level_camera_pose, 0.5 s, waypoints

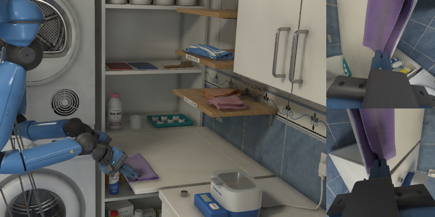R -87 650 1526, 73 61 29, 57 -79 23, 5. L -165 650 1717, 72 61 32, -56 79 -26, 3. Base. Camera 677, 1 25 97, 100 -3 0
R478663632573561529557421523005 L459663679572561532444579474003 B500500500

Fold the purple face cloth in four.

R478663632573561529557421523018 L459663679572561531444579474018 B499500500
